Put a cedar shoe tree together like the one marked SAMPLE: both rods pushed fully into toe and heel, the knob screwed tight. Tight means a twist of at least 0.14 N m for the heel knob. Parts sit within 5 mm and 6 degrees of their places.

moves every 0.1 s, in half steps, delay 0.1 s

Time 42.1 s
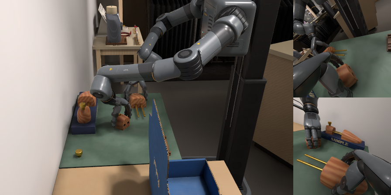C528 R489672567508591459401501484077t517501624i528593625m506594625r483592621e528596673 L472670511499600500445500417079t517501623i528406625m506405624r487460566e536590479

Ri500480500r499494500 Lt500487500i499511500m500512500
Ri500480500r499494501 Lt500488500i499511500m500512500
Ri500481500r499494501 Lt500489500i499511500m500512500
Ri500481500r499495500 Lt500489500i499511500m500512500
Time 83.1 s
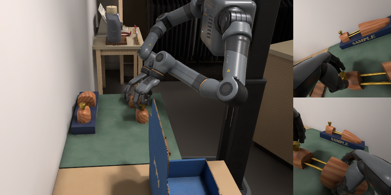C528 R489672567508591459401501483076t517501624i528593625m506594624r483592621e528596673 L496657525500600500580500561028t517475624i525431625m506431625r487460567e578616474

Ri502481500m499489499r496495501 Lt500499500i500502500m500501500
Ri502481501m499489500r496495501 Lt501490497i500506498m500504498r500500499
Ri502481501m499489500r496496500 Lt502479493i499510496m500509496r500500497
Ri502481500m499489499r496496500 L500500500500520500500t502476492i499512496m500510496
Ri502480500m499489499r496496500 L500500500500562500500t502478492r500500497
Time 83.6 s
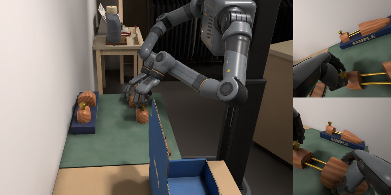C528 R489672567508591459401501483077t517501624i528593625m506594625r483592621e528596673 L496657525500600500580500561018t517470623i525436625m506435624r487460565e578616474

Ri502480500m499489499r496495500 L500500500500594500500t503477492i499513496m500511496r500500497e527406423
Ri502481500m499489499r496495500 L502500499500606500500t503478492r500500497
Ri502481500m499489499r496495500 L502500501502608499500r500500497
Ri502481500m499489499r496495500 L502502501502608499500t502480493i499512497m500510497r500500497
